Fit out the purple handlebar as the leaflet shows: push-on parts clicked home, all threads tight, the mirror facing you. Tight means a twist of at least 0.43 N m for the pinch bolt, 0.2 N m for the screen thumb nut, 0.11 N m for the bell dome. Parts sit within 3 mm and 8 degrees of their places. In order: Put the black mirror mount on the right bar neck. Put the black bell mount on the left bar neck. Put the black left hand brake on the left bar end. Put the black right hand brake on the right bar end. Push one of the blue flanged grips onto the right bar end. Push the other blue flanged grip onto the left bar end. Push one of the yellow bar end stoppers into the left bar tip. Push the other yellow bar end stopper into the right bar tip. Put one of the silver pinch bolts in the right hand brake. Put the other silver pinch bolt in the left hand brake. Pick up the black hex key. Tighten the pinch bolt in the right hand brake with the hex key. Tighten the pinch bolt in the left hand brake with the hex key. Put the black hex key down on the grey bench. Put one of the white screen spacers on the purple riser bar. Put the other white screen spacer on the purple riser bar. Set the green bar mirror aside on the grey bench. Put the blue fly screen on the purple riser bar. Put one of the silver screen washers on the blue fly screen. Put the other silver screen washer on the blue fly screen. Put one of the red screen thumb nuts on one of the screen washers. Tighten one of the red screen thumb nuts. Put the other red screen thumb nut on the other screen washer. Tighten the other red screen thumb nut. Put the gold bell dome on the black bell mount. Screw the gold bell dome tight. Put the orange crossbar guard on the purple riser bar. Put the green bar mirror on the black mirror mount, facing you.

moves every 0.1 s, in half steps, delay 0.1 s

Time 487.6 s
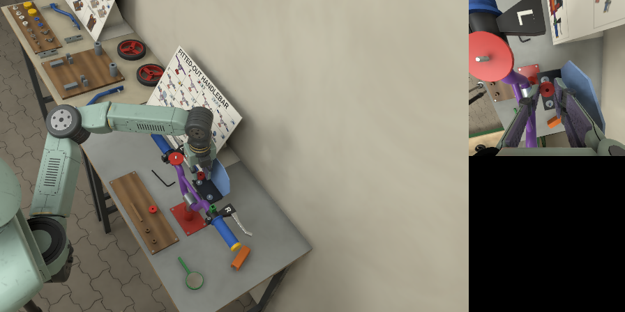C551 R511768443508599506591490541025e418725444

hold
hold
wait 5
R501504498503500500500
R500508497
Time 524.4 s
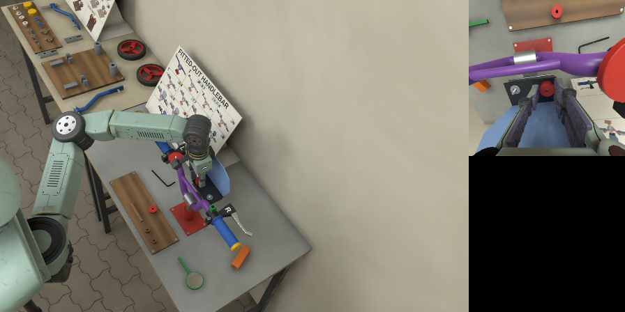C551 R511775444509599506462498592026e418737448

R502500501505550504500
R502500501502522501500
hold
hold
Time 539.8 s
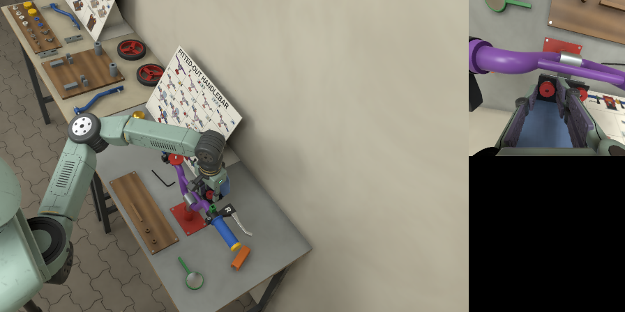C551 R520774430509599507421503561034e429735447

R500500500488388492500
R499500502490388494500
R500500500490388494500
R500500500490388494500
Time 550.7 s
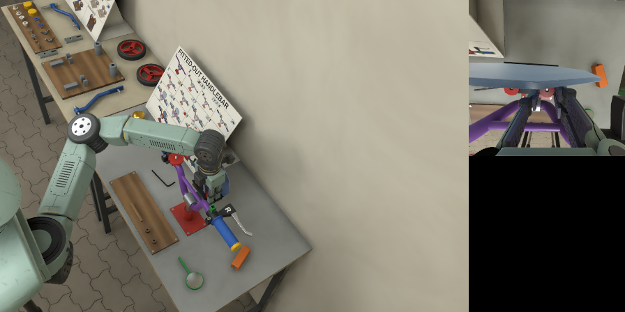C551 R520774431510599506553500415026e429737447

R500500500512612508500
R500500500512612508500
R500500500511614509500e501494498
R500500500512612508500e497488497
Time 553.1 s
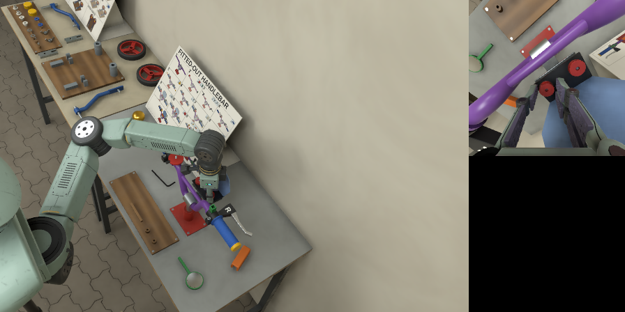C551 R520775431510599506504493600034e430741448

R498500499497452497500
R500500500492412493500
R500498500491392492500
R500498500490388494500
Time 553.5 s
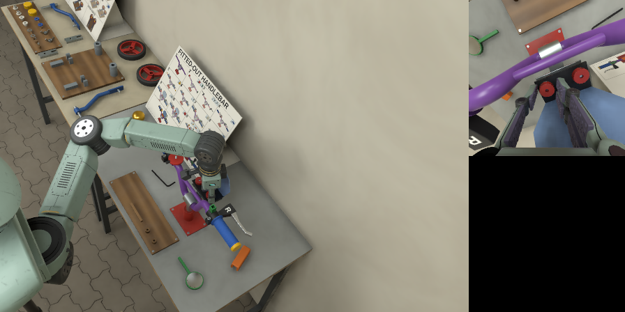C551 R520775431510599507471496596034e430739448

R500500500488386492500
R500500500488386492500
R500500500488388492500
R500500500490388494500
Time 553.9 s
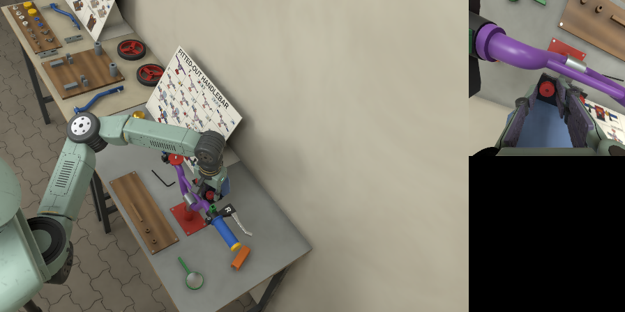C551 R520775431509599507410505543034e429734447

R499500502490388494500
R500498500489388491500
R500500500489388491500
R500500500490390494500e500500500
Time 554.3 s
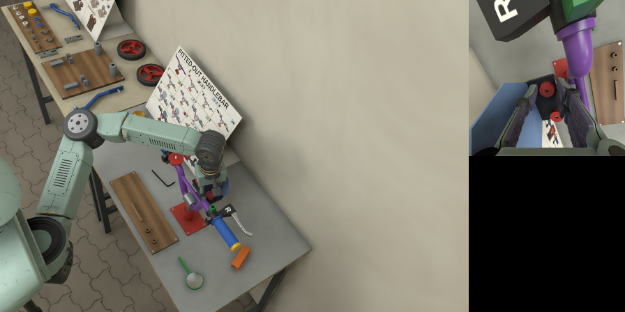C551 R520775431509599507408511462034e427729445

R500500500490388494500
R500500500490388494500e498498499
R500498500490388494500e502506501
R500500500489388491500
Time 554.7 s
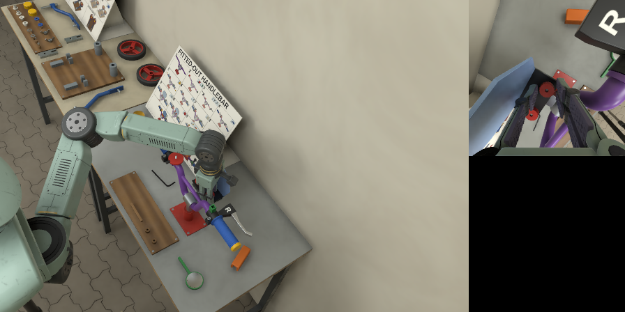C551 R520775431509599506467509406034e427727444

R500502500491388492500e499504502
R500500500490388494500e502510504
R500500500488386492500
R500500500488386492500e498496499
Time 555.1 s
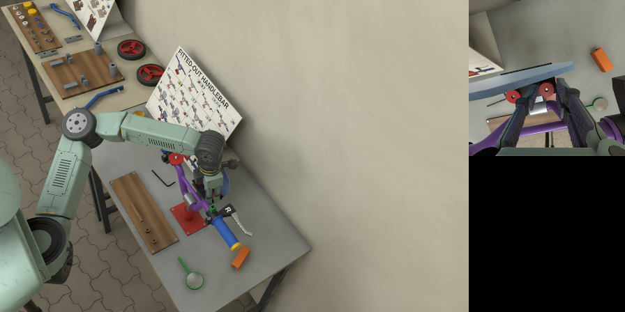C551 R520775430509599506546501411034e427729445

R500500500490390494500e502504501
R502500501490388494500
R500500500490386494500e502504501
R498498499491388492500e500508503
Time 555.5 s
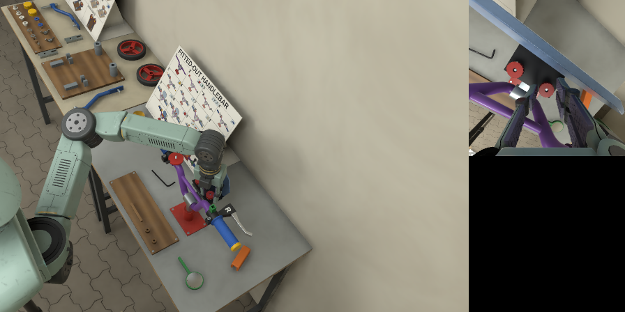C551 R520775431509599506597492476034e426727444

R500502500491390492500
R500500500490396494500
R500498500493434496500
hold
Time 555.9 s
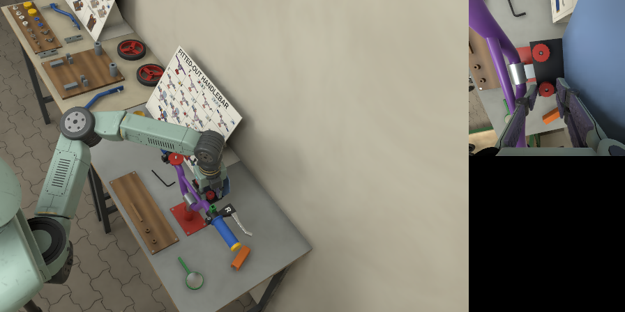C551 R520775430510599507584488553034e426726444

hold
R500500500500500500500
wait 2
R500502500500500500489
hold
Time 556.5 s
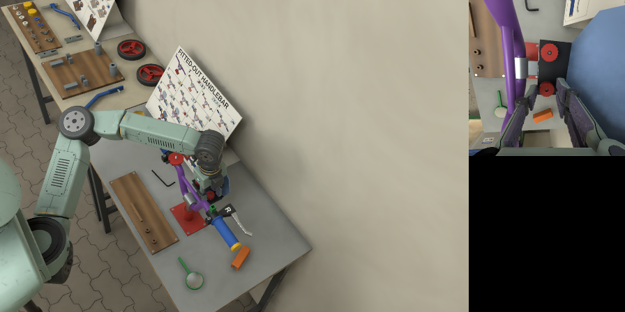C551 R520774431509599506577489562034e426725443

R500500500
hold
R502498501501508498500
R500498500504546501500
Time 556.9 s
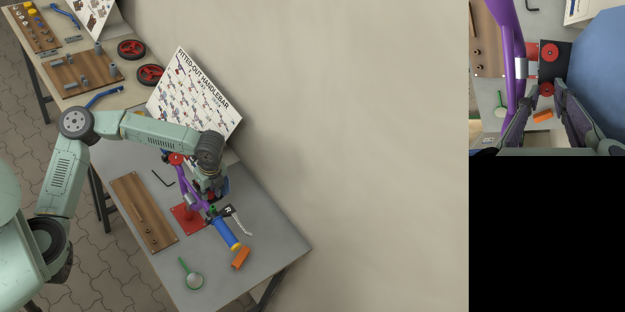C551 R520775430509599506578489562026e426725443

R500500500509588505500
R502500501510608506500
R502500501510612506500e511534512
R502500501510612506500
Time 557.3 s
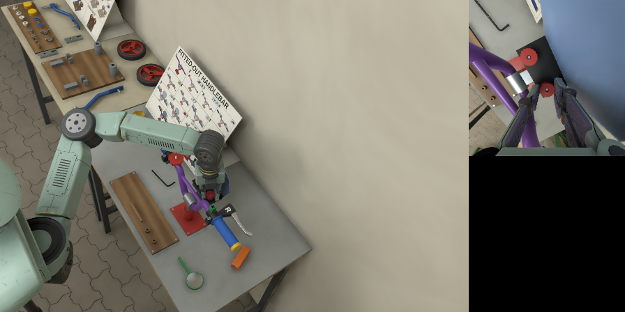C551 R520775431510599506599490503026e426729445

R501500498512612508500
R501500498512612508500
R501500498512612508500
R500500500509614508500
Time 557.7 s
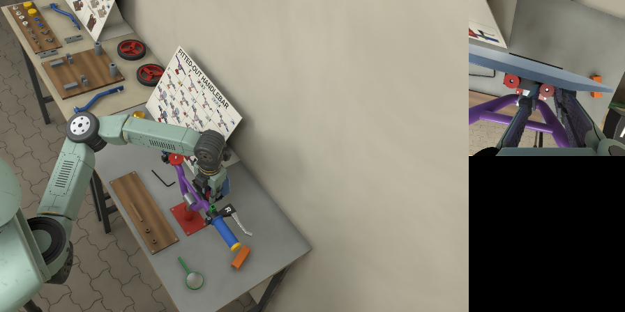C551 R520775431509599506570498429026e428734447

R500500500509616508500
R501500498510612506500e501496498
R501500498512614508500
R500500500512612508500
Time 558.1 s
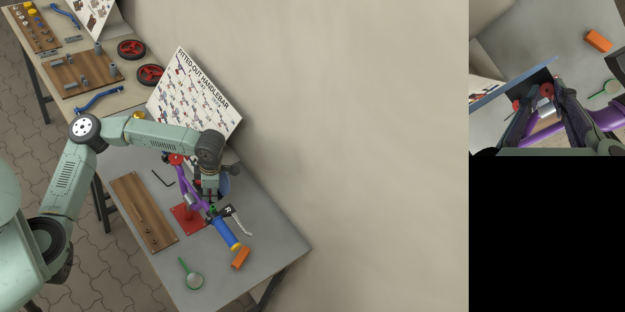C551 R520775431509599506494506400026e429737447

R500500500512612508500e500498500
R500500500510614506500e494488498
R500500500510612506500
R500500500512614508500
